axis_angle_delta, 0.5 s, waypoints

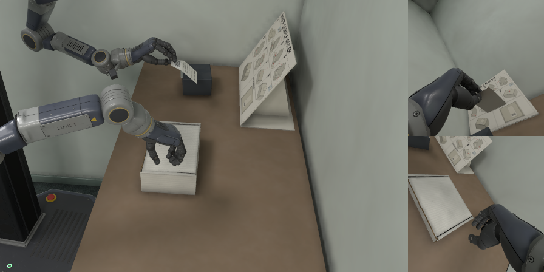R 559 -222 162, 0 0 -100, 80 60 0, 20, tips 15 29 125, 21 64 125, 4 64 126, -12 65 122, -27 67 109. L 481 228 202, 90 18 -40, -39 -8 -92, 0, tips 15 -40 124, 22 -50 125, 4 -52 125, -13 -47 121, -28 -49 109. Base. Camera 766 -1025 895, -10 78 -62, 99 16 4

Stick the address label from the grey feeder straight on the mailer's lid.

right position: 0.0 0.0 0.0; gripper: 2.0; thumb: 0.0 0.0 0.0; index: 0.0 0.0 0.0; middle: 0.0 0.0 0.0; ring: 0.0 0.0 0.0; little: 0.0 0.0 0.0
left position: 1.4 -11.2 -0.3; rotation: -0.10 -0.48 -0.87 1.3; thumb: 0.1 -1.0 -0.4; index: -0.2 0.8 -0.4; middle: 0.0 0.3 -0.2; ring: 0.0 0.0 0.0; little: 0.0 0.0 0.0
base: 0.0 0.0 0.0
